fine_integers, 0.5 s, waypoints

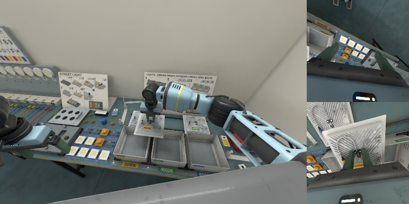R 506 -51 136, -3 3 -100, -26 -97 -2, 23. L 311 332 266, 0 0 -100, 1 100 0, 110. Base. Head -8 42. Camera 113 -12 637, 74 -10 -67, -14 -99 0
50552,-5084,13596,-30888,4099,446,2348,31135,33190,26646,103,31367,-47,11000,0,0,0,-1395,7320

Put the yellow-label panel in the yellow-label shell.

45586,7689,13448,-30704,4086,835,41,31140,33218,26668,104,31361,-54,11000,-12,24,-4,-1414,7299
